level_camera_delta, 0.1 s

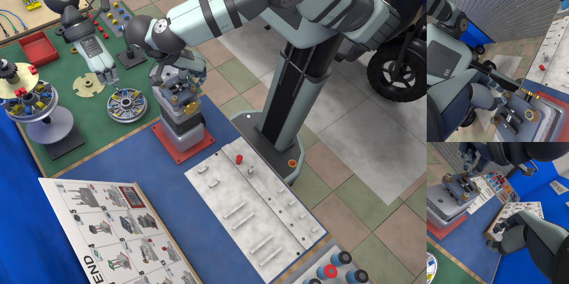R -228 587 493, 1 100 0, 60 0 -80, 10, tips 12 23 104, 13 56 105, 6 36 62, -9 34 55. L -28 613 504, 0 100 0, -96 0 -27, 4, tips 11 -28 104, 13 -51 105, 6 -38 53, -8 -36 47. Base. Camera 880, 3 88 48, 100 -4 0

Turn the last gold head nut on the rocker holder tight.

R500500500500500500499t500500500i500500500m500500499r500500500 L501500500500452500502t500503500i500498500m500500500r500500501 B500500500
